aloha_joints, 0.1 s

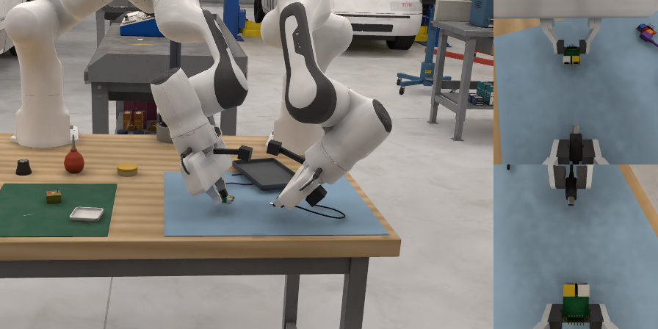R joints 79 57 -41 97 90 37 -88, 569 128 898, 14 44 -89, 95 -31 0, 24. L joints 25 42 -28 110 64 71 28, 606 258 906, -22 -65 -73, -95 32 0, 11. Camera 1999 95 1425, -95 6 -30, 5 100 4
[0.437, 0.732, -0.481, 1.915, 1.125, 1.238, 0.486, 0.14, 1.385, 1.001, -0.713, 1.694, 1.574, 0.650, -1.539, 0.30]

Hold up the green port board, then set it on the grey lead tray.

[0.473, 0.619, -0.512, 1.976, 1.081, 1.236, 0.548, 0.00, 1.406, 0.924, -0.748, 1.747, 1.528, 0.684, -1.547, 0.00]
